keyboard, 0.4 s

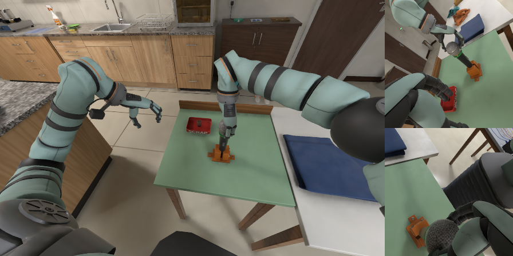R 104 378 360, -1 91 41, 3 41 -91, 50, tips 13 8 105, 18 71 105, 3 71 105. L -161 325 340, 0 100 0, -91 0 -42, 50, tips 13 -8 104, 18 -70 105, 4 -71 105. Base. Camera 583, -4 73 68, 100 5 0

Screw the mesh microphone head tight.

R> a2 e49 x15 L> x1
